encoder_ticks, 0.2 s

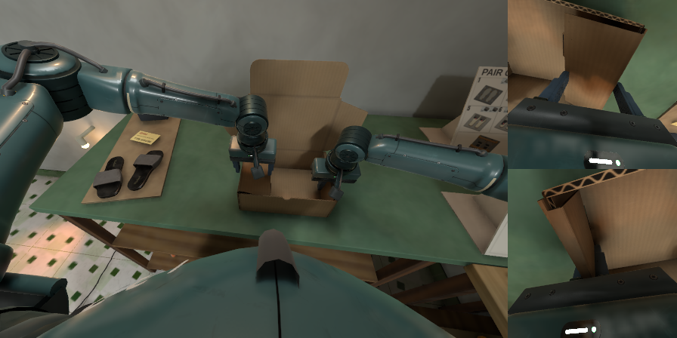R joints 75 44 -91 107 65 -78 66, 467 -176 26, 21 -1 -98, 1 100 -1, 9. L joints 98 20 -108 100 82 -71 81, 465 39 84, 21 0 -98, 2 100 0, 82. Torso joints 410. Base. Head 5 48. Camera 106 7 486, 67 6 -74, 9 -100 0
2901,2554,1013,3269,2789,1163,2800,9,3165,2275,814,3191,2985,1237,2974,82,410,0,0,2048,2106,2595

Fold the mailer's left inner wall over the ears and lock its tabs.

2894,2549,1005,3262,2778,1168,2802,7,3141,2276,801,3185,2960,1253,2978,72,410,0,0,2048,2105,2595
